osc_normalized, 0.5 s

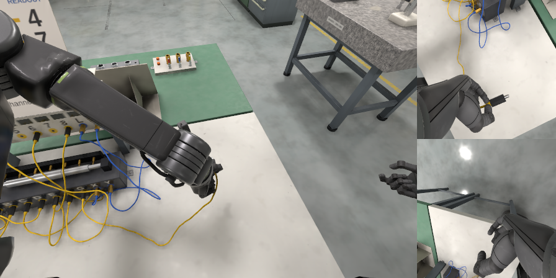R 358 -440 235, 36 92 -16, 1 -17 -98, 23, tips 14 15 90, 14 64 92, 6 37 63, -8 34 55, -18 33 50. L 359 -23 224, 43 -68 -59, 23 -56 80, 0, tips 14 -29 91, 16 -43 92, 5 -38 53, -9 -36 47, -18 -35 43. Base. Head 0 53. Camera 127 -3 672, 61 0 -80, 0 -100 0

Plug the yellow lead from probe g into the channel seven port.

[-0.001, 0.006, 0.003, 0.000, 0.000, 0.000, 0.42, 0.000, 0.000, 0.000, 0.000, 0.000, 0.000, 0.000, 0.000, 0.000, 0.000, 0.000, 0.000, 0.000, 0.000, 0.000, -0.001, 0.008, 0.001, 0.000, 0.000, 0.000, 1.00, 0.000, 0.000, 0.000, 0.000, 0.000, 0.000, 0.000, 0.000, 0.000, 0.000, 0.000, 0.000, 0.000, 0.000, 0.000, -0.097, 0.419, 0.073, 0.000, 0.000]
